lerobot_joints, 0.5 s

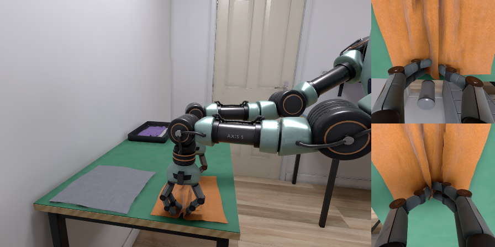R joints 51 -13 37 -8 -88 12, 647 -102 15, 1 0 -100, 100 -3 1, 0, tips 0 -11 143, 12 5 144, -12 6 144. L joints 52 -14 35 -8 -87 9, 647 97 14, 2 0 -100, -100 4 -2, 16, tips 0 17 140, 12 -10 141, -12 -23 143. Torso joints 669. Base. Camera 564 579 386, 16 -96 -24, -99 -17 2
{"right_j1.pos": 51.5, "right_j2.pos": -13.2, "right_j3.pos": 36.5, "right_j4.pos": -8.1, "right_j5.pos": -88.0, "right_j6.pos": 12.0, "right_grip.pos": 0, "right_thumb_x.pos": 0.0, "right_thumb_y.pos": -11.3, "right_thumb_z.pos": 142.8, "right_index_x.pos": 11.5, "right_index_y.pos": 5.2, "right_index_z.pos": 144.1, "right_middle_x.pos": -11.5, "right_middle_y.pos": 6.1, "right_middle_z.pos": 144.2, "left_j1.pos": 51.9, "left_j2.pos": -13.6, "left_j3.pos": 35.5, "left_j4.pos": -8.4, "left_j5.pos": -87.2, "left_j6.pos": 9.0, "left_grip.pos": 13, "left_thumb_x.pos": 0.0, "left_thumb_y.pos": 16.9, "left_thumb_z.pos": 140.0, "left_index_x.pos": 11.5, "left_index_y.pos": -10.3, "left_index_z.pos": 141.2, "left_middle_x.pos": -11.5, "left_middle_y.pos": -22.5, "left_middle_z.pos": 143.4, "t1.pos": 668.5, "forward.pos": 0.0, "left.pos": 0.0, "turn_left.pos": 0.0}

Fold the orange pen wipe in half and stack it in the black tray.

{"right_j1.pos": 51.7, "right_j2.pos": -13.1, "right_j3.pos": 35.5, "right_j4.pos": -8.0, "right_j5.pos": -87.0, "right_j6.pos": 12.1, "right_grip.pos": 0, "right_thumb_x.pos": 0.0, "right_thumb_y.pos": 7.0, "right_thumb_z.pos": 133.0, "right_index_x.pos": 11.5, "right_index_y.pos": -8.6, "right_index_z.pos": 137.5, "right_middle_x.pos": -11.5, "right_middle_y.pos": -8.2, "right_middle_z.pos": 137.2, "left_j1.pos": 52.1, "left_j2.pos": -13.5, "left_j3.pos": 34.4, "left_j4.pos": -8.3, "left_j5.pos": -86.5, "left_j6.pos": 9.2, "left_grip.pos": 0, "left_thumb_x.pos": 0.0, "left_thumb_y.pos": -0.9, "left_thumb_z.pos": 135.7, "left_index_x.pos": 11.5, "left_index_y.pos": 9.4, "left_index_z.pos": 138.3, "left_middle_x.pos": -11.5, "left_middle_y.pos": -1.0, "left_middle_z.pos": 140.1, "t1.pos": 668.3, "forward.pos": 0.1, "left.pos": 0.0, "turn_left.pos": 0.0}
